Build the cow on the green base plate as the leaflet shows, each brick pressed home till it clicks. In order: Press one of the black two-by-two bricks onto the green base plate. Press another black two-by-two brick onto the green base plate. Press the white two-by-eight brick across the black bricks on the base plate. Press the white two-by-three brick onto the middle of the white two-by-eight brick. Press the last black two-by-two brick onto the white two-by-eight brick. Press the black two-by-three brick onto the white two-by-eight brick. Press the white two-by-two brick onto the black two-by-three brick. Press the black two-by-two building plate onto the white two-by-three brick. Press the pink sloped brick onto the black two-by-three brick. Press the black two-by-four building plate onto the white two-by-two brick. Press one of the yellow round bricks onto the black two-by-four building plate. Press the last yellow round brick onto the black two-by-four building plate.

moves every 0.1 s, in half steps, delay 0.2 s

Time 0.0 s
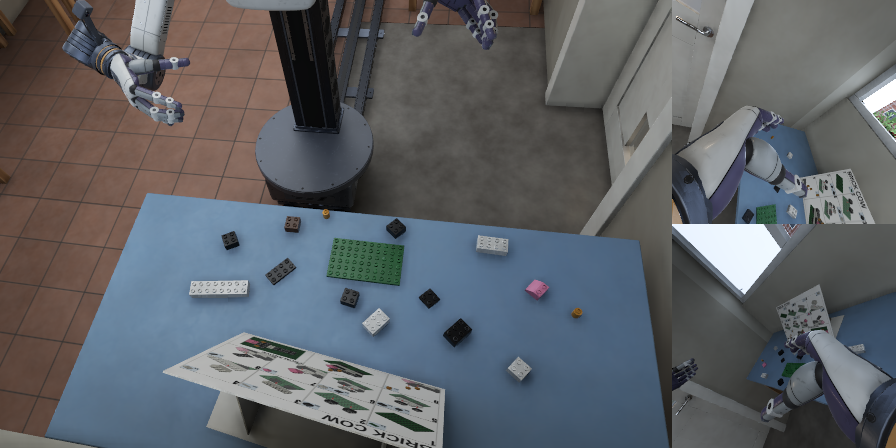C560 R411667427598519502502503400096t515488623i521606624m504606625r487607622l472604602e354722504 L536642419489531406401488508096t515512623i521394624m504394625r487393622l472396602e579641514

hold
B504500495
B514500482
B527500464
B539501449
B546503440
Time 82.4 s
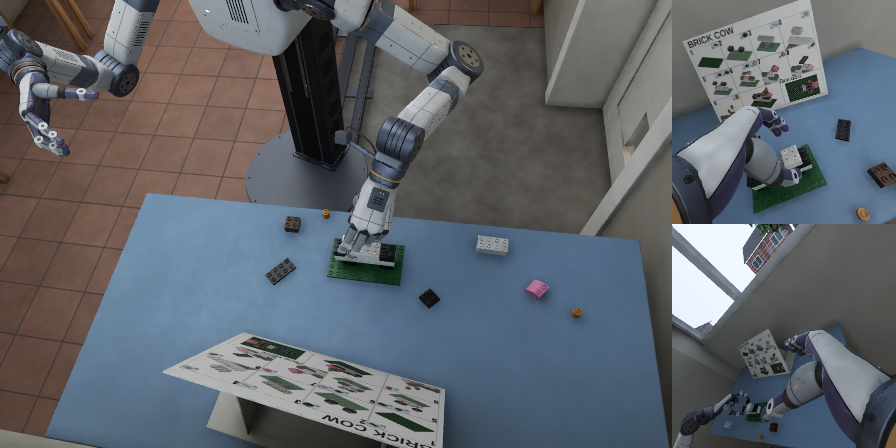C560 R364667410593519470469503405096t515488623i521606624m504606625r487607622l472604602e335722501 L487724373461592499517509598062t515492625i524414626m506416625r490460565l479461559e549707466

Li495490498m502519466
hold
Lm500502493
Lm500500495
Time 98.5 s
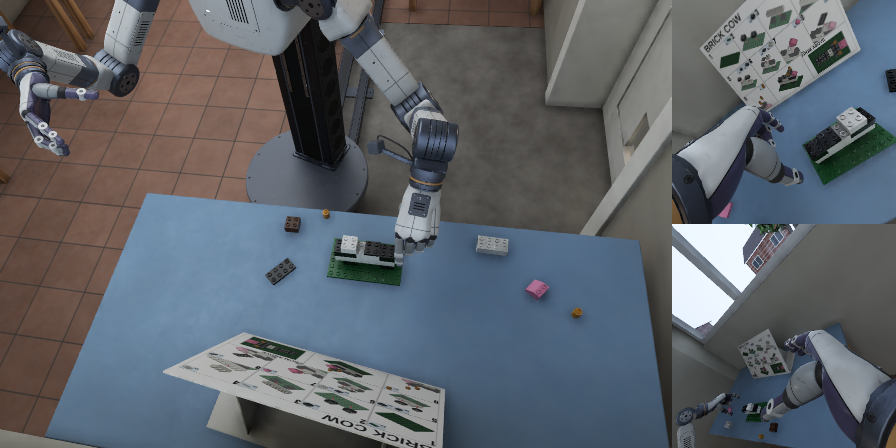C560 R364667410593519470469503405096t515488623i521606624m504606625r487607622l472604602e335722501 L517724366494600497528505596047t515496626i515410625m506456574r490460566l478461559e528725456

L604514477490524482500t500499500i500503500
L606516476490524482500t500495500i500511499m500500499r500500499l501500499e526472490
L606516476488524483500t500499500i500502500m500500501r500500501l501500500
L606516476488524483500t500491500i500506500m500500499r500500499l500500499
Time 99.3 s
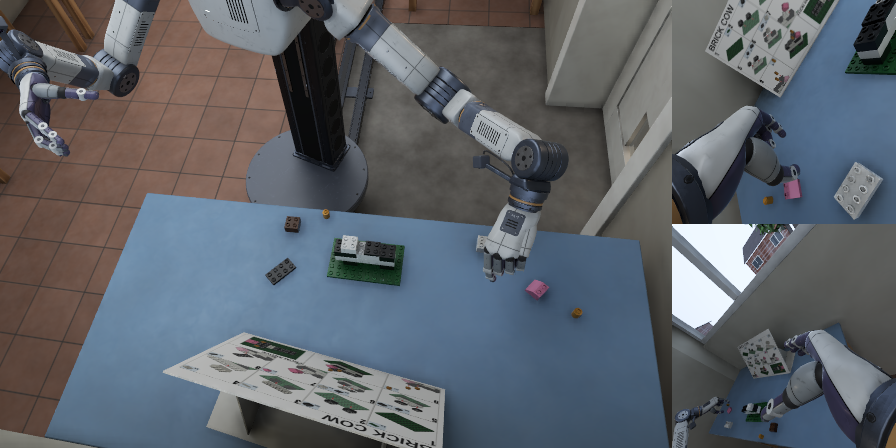C560 R364667410593519470469503405096t515488623i521606624m504606625r487607622l472604602e335722501 L560731356512598482560508580032t515486625i515422625m506456574r490460565l479461559e541711452

L573524485491516486500
L546528492495510491500
L520520498
L506506498499502498500
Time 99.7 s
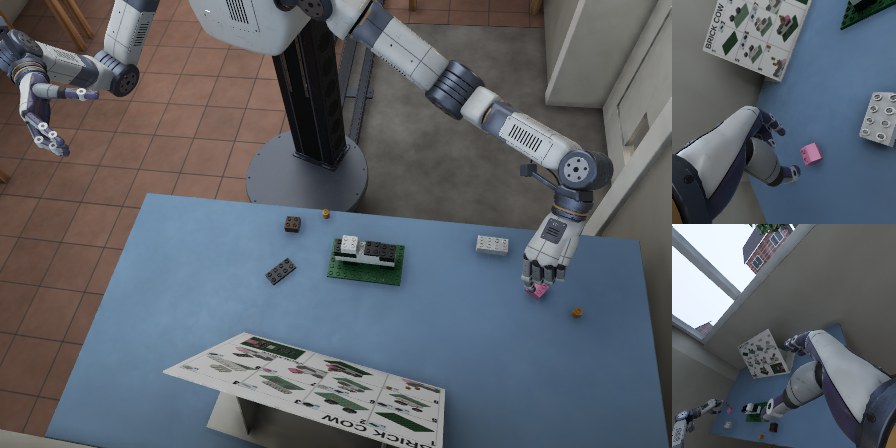C560 R364667410593519470469503405096t515488623i521606624m504606625r487607622l472604602e335722501 L581736351518594472573506568035t515488625i515419625m506456574r490460566l479461560e546700444

hold
hold
hold
L500522500t500495500i500505500
L499542498
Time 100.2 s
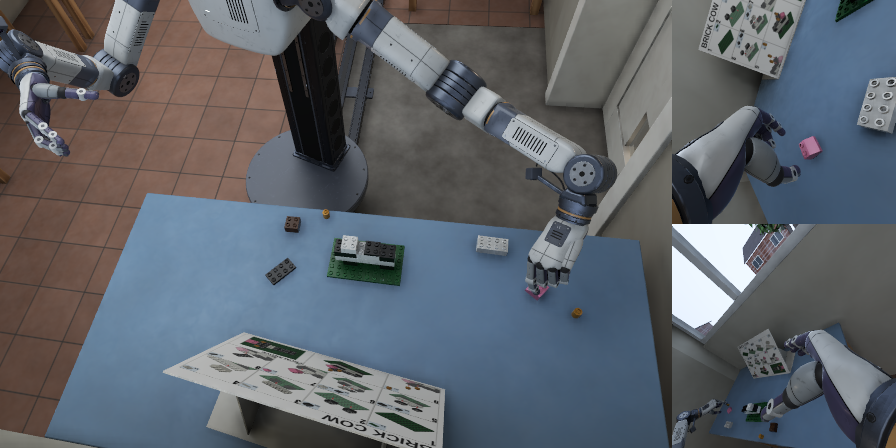C560 R364667410593519470469503405096t515488623i521606624m504606625r487607622l472604602e335722501 L583737350519594471574505567035t515488625i515419625m506456574r490460566l479461560e546698442

L497552499i500505500
L499548498t500496500i500505500
L499534498500502500500t500496500i500505500
L500516500t500496500i500504500
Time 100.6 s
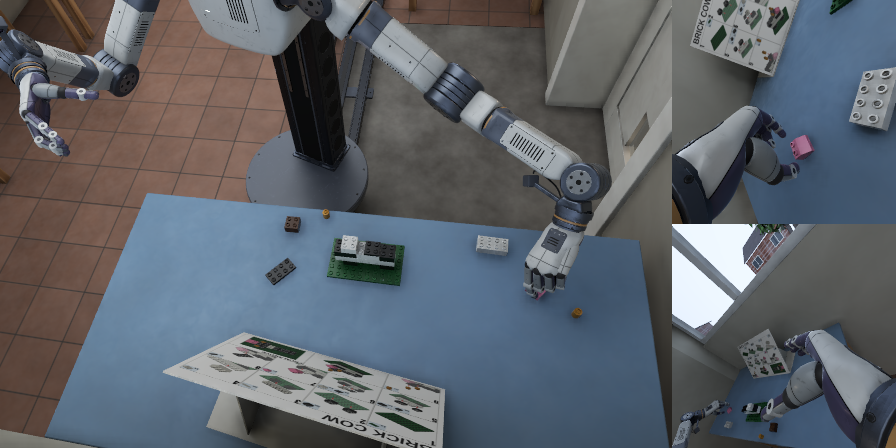C560 R364667410593519470469503405096t515488623i521606624m504606625r487607622l472604602e335722501 L582744350519594472574505567029t515483625i515423625m506456574r490460566l479461560e544699441

Lt500496500i500504500
Lt500495500i500504500
Lt500495500i500504500
Lt500495500i500504500
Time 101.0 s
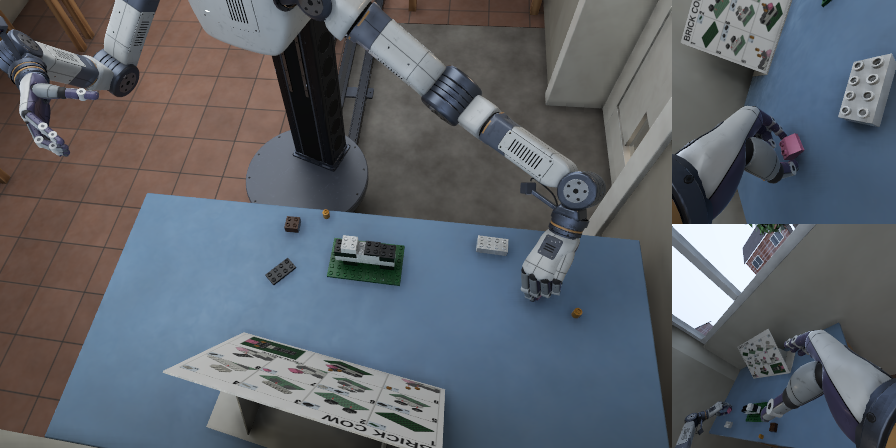C560 R364668410593519470469503405096t515488623i521606624m504606625r487607622l472604602e335722501 L582749350519594471575505566021t515479625i515429625m506456574r490460566l479461560e543700440

Lt500499500i500502500
Lt500494499i500506499m500500499r500500499l500500499
Lt501487497i502512497m500500497r500500497l500500497
Lt501482495i502517495l501500497
L499496498m500500497r500500497
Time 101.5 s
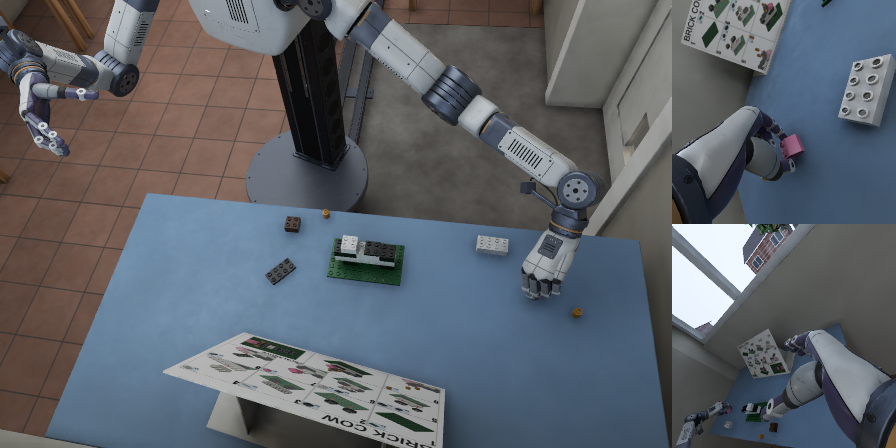C560 R364667410593519470469503405096t515488623i521606624m504606625r487607622l472604602e335722501 L582749350519594471575505566016t515475625i515432626m506456574r490460566l479461559e543700440

L499478498t501482495i502518495m500500497r500500497l501499497
L494456500500498500500m500500497r500500497
L471442507500494500500m500500497r500500497l500500498
L444438514500490500500m500500497r500500497l500500498
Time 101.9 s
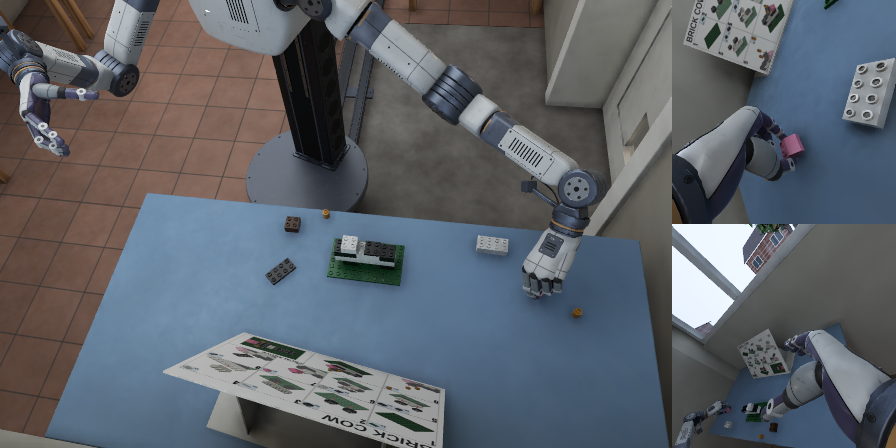C560 R364668410593519470469503405096t515488623i521606624m504606625r487607622l472604602e335722501 L582746350519594471575505566014t515474624i515433625m507456570r490460562l479460555e544700440

L418454520500486500500
L400472524500482500500m500500497r500499497l500499498
L392486524500480500500
L392486522500480500500m500500497
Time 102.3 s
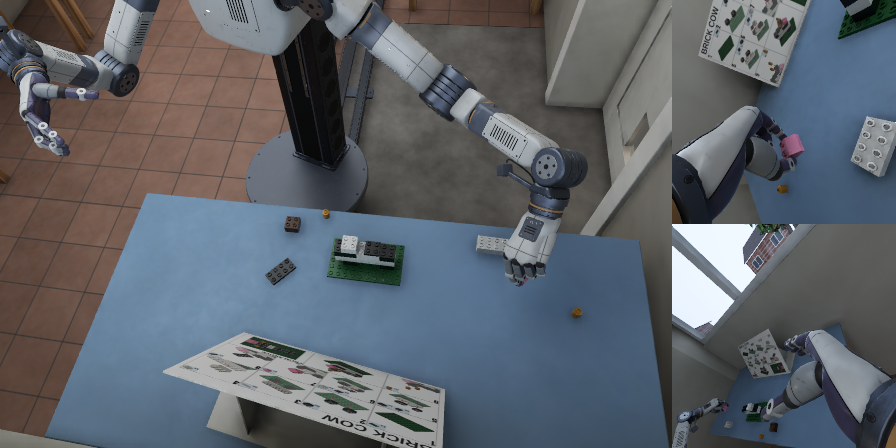C560 R364667410593519470469503405096t515488623i521606624m504606625r487607622l472604602e335722501 L569735353522594473569505572014t515474624i515433625m507456566r490460559l479460553e543708450

L392484522499482503500m500499498r499499499l500499499
L392484524499482503500
L394486524500482500500
L394486524500482500500r500498499e465532509
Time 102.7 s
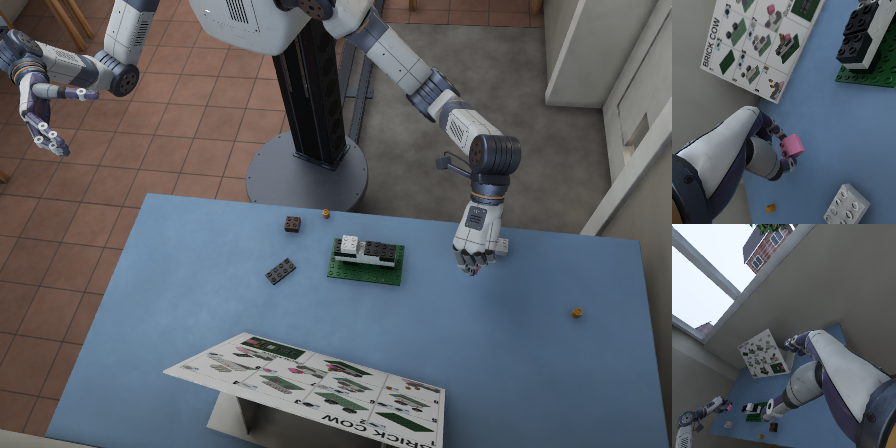C560 R364667410593519470469503405096t515488623i521606624m504606625r487607622l472604602e335722501 L549731358525594476559505581014t515474624i515433625m507456563r490459557l479459552e537719460

L394484522501480502500
L392484522501480502500
L394484524500482500500
L394486524500482500500
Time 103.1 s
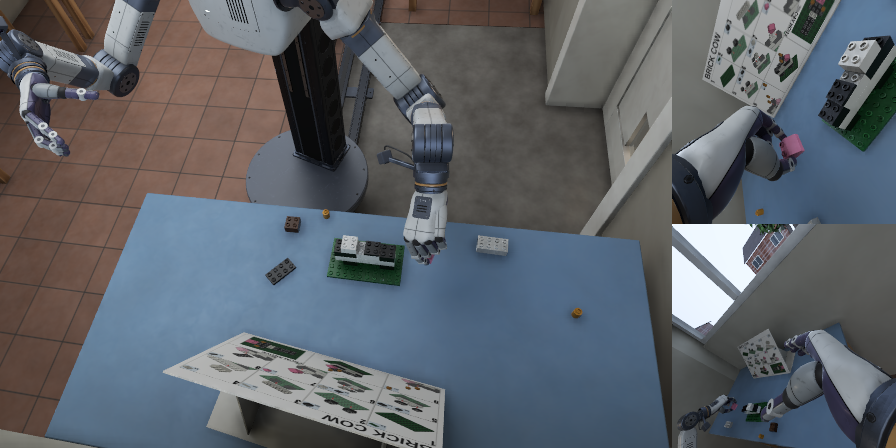C560 R364668410593519470469503405096t515488623i521606624m504606625r487607622l472604602e335722501 L523728364529594480545506589015t515474624i515433625m507455563r490457556l478458551e530726462

L394486524501480502500
L394486524501480502500e450518462
L394486522500482500500e444516457
L397486520502482499500
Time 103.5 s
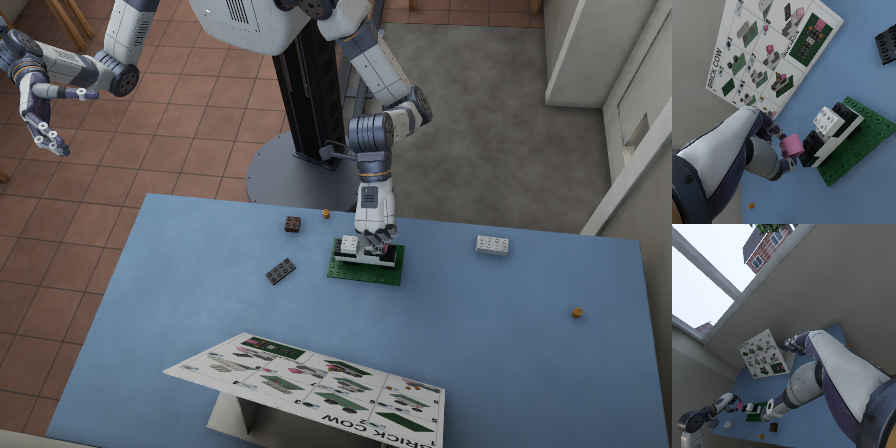C560 R364667410593520470469503405096t515488623i521606624m504606625r487607622l472604602e335722501 L501724370531594484532506595015t515474624i515433625m507455563r490457556l478458551e523730459

L421498517502486499500
L449512512500490500500
L475514506
hold
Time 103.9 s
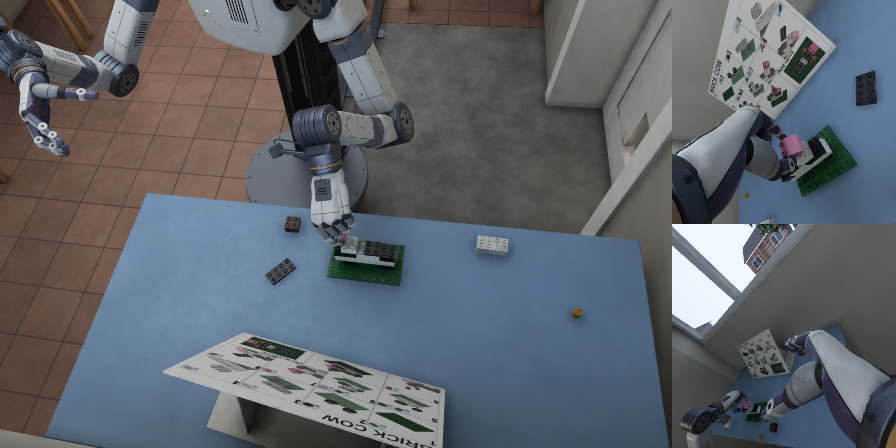C560 R364668410593519470469503405096t515488623i521606624m504606625r487607622l472604602e335722501 L482723374534593488520506598015t515474624i515433625m507455563r490457556l478458551e512733450

L500502500
hold
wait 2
L499518498503500501500
L499534496
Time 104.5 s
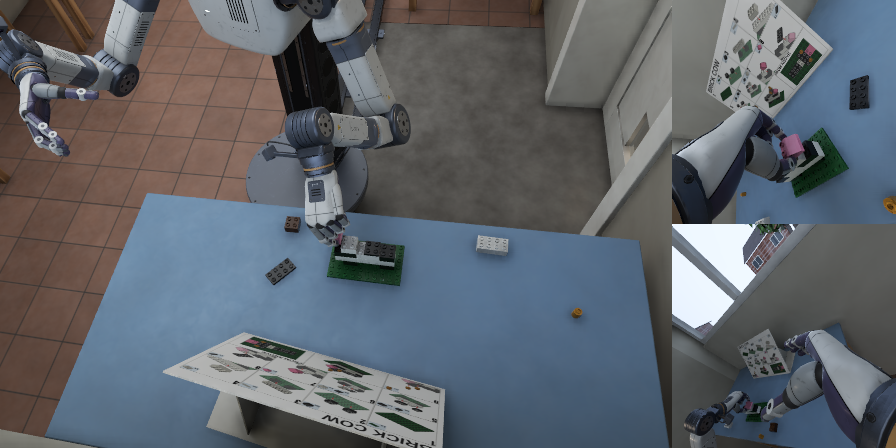C560 R364668410593519470469503405096t515488623i521606624m504606625r487607622l472604602e335722501 L480724374533593488519506598015t515474624i515433625m507455563r490457556l478458551e510733451

L499532498501500502500
L502518499
L504514499
L504514499
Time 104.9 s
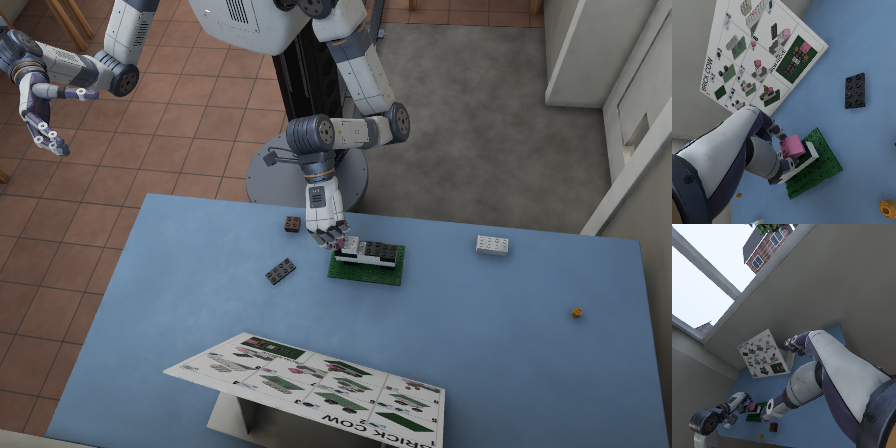C560 R364667410593519470469503405096t515488623i521606624m504606625r487607622l472604602e335722501 L479729374533594489519505598014t515473624i515433625m507455563r490457556l478458551e510735454

hold
L500502500
hold
hold
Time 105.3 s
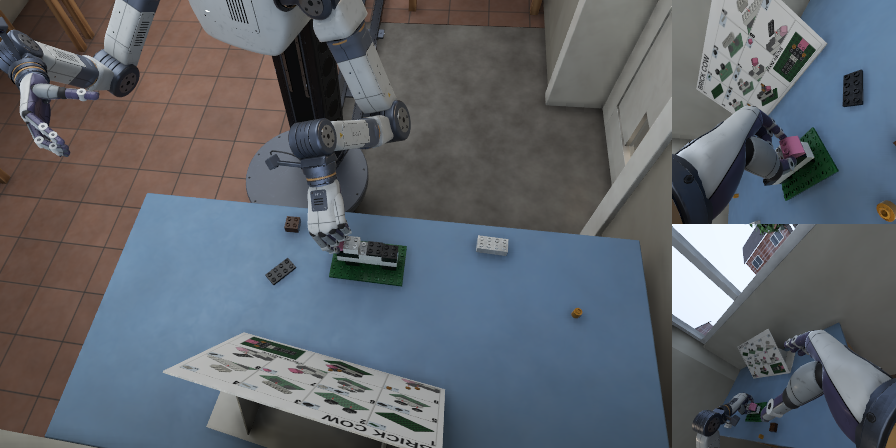C560 R364668410593520470469503405096t515488623i521606624m504606625r487607622l472604602e335722501 L480731374532594489519505598013t515473624i515434625m507455563r490457556l478458551e510735455

hold
hold
hold
L501496502502500506500
L501494502502500512500
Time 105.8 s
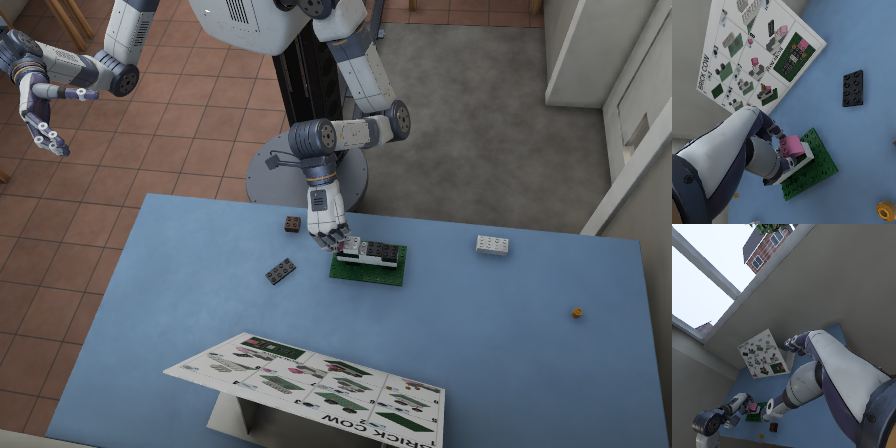C560 R364667410593519470469503405096t515488623i521606624m504606625r487607622l472604602e335722501 L480731374532594489519505598012t515472624i515434625m507455563r490457556l478458551e510735455

L503494501505500522500
L506496500506500532500
L508498498507500535500
L510500499508500537500
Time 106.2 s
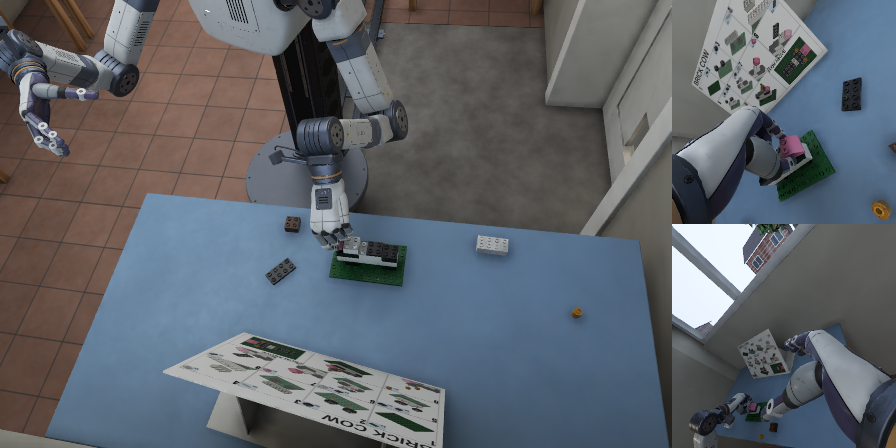C560 R364667410593519470469503405096t515488623i521606624m504606625r487607622l472604602e335722501 L480730374524597491519505598012t515472624i515434625m507455563r490457556l478458551e509736456

L508500499507500535500
L508500499507500534500
L506500498504500526500
L504500499504500518500
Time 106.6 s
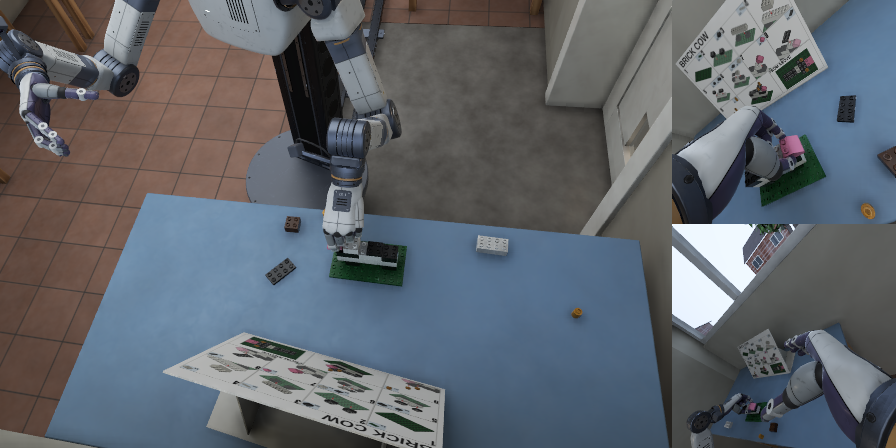C560 R364667410593519470469503405096t515488623i521606624m504606625r487607622l472604602e335722501 L480730374497600496518504598012t515472624i515434625m507455563r490457556l478458551e506737458

L502500499503500510500
hold
L500500500
hold
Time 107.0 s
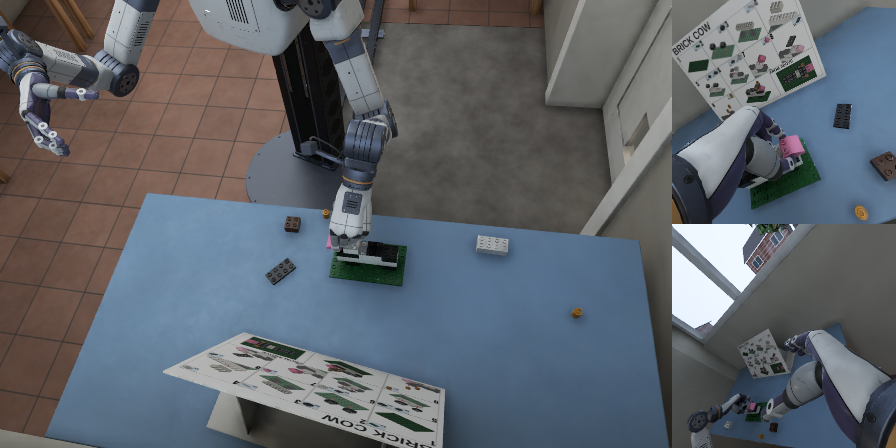C560 R364667410593519470469503405096t515488623i521606624m504606625r487607622l472604602e335722501 L481730374483598500517503598012t515472624i515434625m507455563r490457556l478458551e504738458

hold
L504500499500502500500
L508500499498504501500
L508504499
L502506499
hold
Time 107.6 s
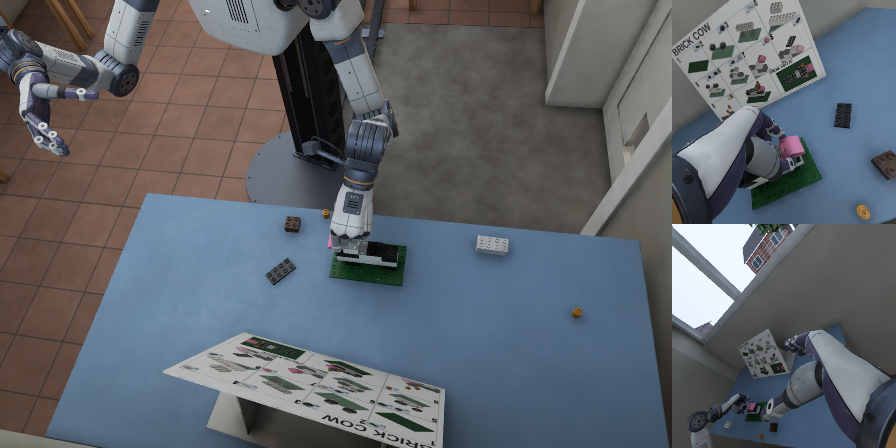C560 R364668410593519470469503405096t515488623i521606624m504606625r487607622l472604602e335722501 L481730374483598499518504598013t515473624i515434625m507455563r490457556l478458551e504738458

L500502500
L500502500
hold
hold
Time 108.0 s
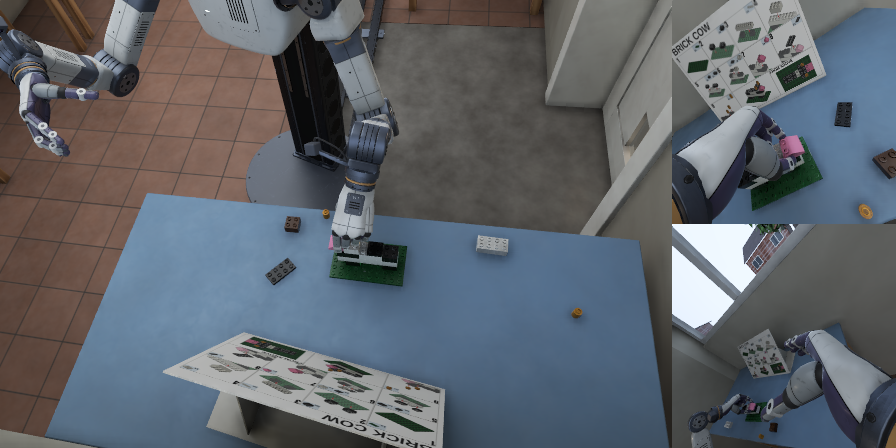C560 R364668410593519470469503405096t515488623i521606624m504606625r487607622l472604602e335722501 L482731374483598499519504598013t515472624i515434625m507455563r490457556l478458551e504738459

Lt503484496
hold
hold
hold
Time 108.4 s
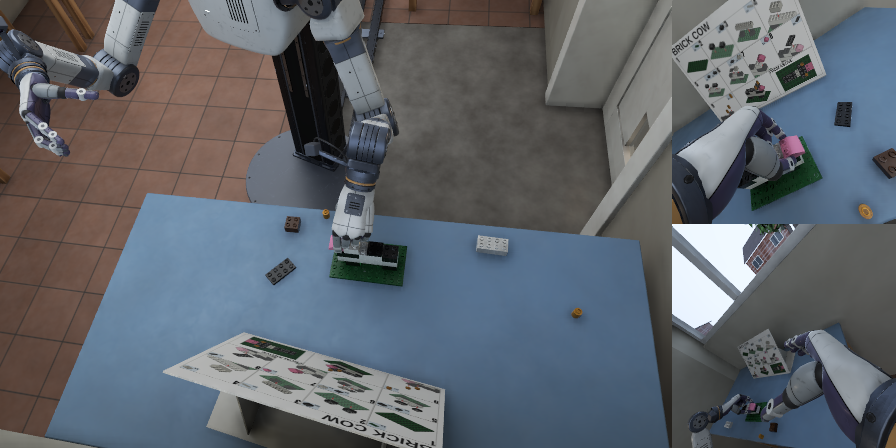C560 R364668410593519470469503405096t515488623i521606624m504606625r487607622l472604602e335722501 L482731374483598499519504598013t515473624i515434625m507455563r490457556l478458551e504738459

L499500498
hold
hold
hold
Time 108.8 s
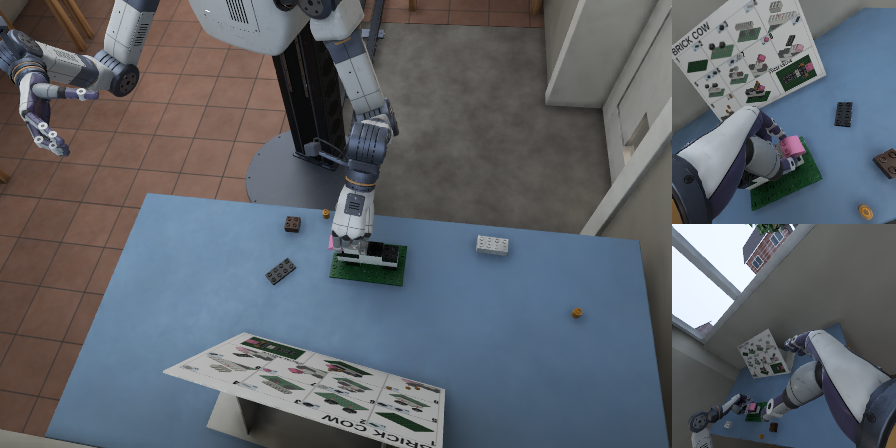C560 R364667410593519470469503405096t515488623i521606624m504606625r487607622l472604602e335722501 L482731374483598499519504598014t516474625i515434625m507455563r490457556l478458551e504738459

L500504500
L500508500t500482495
L500512500
L502518499
L502524499
